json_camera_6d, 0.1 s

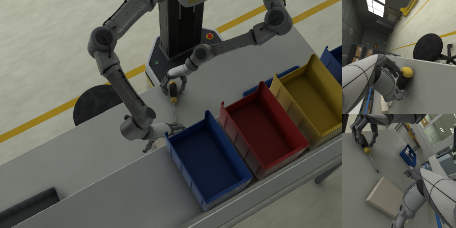R -29 115 1879, 12 58 81, 90 -41 16, 104, tips 6 -39 115, 25 143 112, 6 143 112, -12 143 108. L 12 -106 2063, -9 83 55, 99 5 9, 47, tips 13 -19 134, 25 -82 136, 6 -82 135, -11 -83 131. Camera 1878, -1 -39 -92
{"right": {"position": [-0.029, 0.115, 1.879], "rotation": [-0.424, -0.705, 0.569, 0.898, -0.410, 0.160], "gripper": 0.104, "thumb": [0.006, -0.039, 0.115], "index": [0.025, 0.143, 0.112], "middle": [0.006, 0.143, 0.112], "ring": [-0.012, 0.143, 0.108]}, "left": {"position": [0.012, -0.106, 2.063], "rotation": [-0.047, -0.556, 0.830, 0.995, 0.050, 0.090], "gripper": 0.047, "thumb": [0.013, -0.019, 0.134], "index": [0.025, -0.082, 0.136], "middle": [0.006, -0.082, 0.135], "ring": [-0.011, -0.083, 0.131]}}

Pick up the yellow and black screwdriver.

{"right": {"position": [-0.029, 0.115, 1.878], "rotation": [-0.423, -0.705, 0.569, 0.898, -0.410, 0.160], "gripper": 0.104, "thumb": [0.006, -0.039, 0.114], "index": [0.025, 0.143, 0.112], "middle": [0.006, 0.143, 0.112], "ring": [-0.011, 0.143, 0.108]}, "left": {"position": [0.012, -0.102, 2.069], "rotation": [-0.040, -0.557, 0.829, 0.995, 0.058, 0.087], "gripper": 0.047, "thumb": [0.014, -0.019, 0.134], "index": [0.025, -0.082, 0.136], "middle": [0.006, -0.083, 0.135], "ring": [-0.011, -0.083, 0.131]}}
